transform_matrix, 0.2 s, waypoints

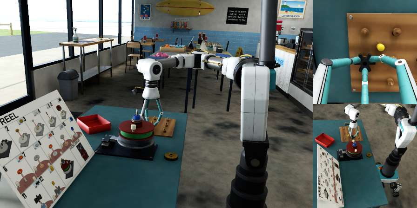R 497 -175 35, 0 0 -100, -36 -93 0, 19, tips 0 -16 199, 14 8 199, -13 7 199. Base. Camera 105 1030 540, 28 -92 -29, -95 -30 5
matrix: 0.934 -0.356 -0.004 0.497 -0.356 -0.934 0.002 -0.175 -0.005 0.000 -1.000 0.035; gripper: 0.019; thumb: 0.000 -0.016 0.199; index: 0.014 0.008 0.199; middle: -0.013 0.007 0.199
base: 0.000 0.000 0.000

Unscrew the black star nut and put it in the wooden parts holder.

matrix: 0.934 -0.356 -0.004 0.498 -0.356 -0.934 0.002 -0.174 -0.004 -0.001 -1.000 0.030; gripper: 0.003; thumb: 0.000 -0.003 0.195; index: 0.000 -0.001 0.193; middle: 0.002 -0.003 0.192
